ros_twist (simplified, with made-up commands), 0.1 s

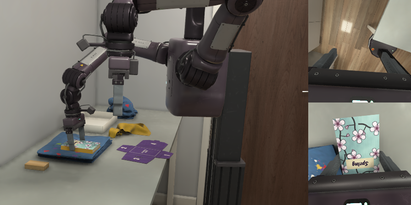R 491 -127 130, -14 4 -99, 31 95 0, 89. L 321 466 441, 0 0 -100, 0 -100 0, 110. Base. Camera 314 1321 636, -9 -97 -21, -100 8 5

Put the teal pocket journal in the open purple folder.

right_twist: {linear: {x: -0.114, y: 0.030, z: -0.062}, angular: {x: 0.00, y: 0.00, z: 0.64}}
right_gripper: {position: 0.080}
left_twist: {linear: {x: 0.000, y: 0.000, z: 0.000}, angular: {x: 0.00, y: 0.00, z: 0.00}}
left_gripper: {position: 0.110}
cmd_vel: {linear: {x: 0.000, y: 0.000}, angular: {z: 0.00}}
